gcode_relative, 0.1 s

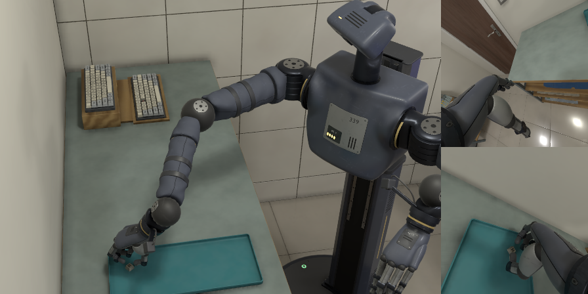R 719 -246 27, 0 0 -100, 55 -84 0, 12, tips 18 28 106, 17 66 108, 6 44 74, -10 40 66, -21 39 60. L 460 351 223, 0 0 -100, -100 0 0, 96, tips 15 12 123, 21 -106 124, 4 -106 125, -13 -107 122, -28 -104 102. Base. Camera 1396 694 1284, -59 -54 -61, -68 74 1

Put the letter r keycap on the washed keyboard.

T1 G91 G1 X0.1 Y-0.3 Z0.1 A-0.1 B0.0 C-4.0 S11.4
